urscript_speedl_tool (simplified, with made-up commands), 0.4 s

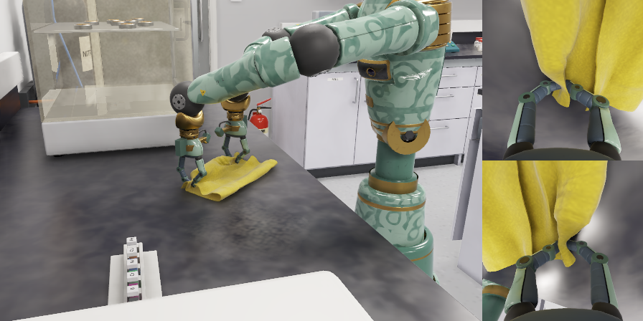R -14 345 982, 0 100 -1, -84 0 54, 0, tips 0 -4 93, 0 6 94. L -101 345 844, 1 100 0, 84 -1 -54, 0, tips 0 5 93, 0 -4 93. Camera 355, 0 33 94, 100 0 0

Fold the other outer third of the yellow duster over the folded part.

right: speedl(in_tool([-0.005, -0.052, -0.057, 0.00, 0.00, 0.00]), a=5)
right: rq_move(255)
right: set_thumb([0.000, 0.000, 0.000])
right: set_index([0.000, 0.000, 0.000])
left: speedl(in_tool([-0.001, 0.056, -0.057, 0.00, 0.00, 0.00]), a=5)
left: rq_move(255)
left: set_thumb([0.000, 0.000, -0.002])
left: set_index([0.000, 0.000, -0.002])
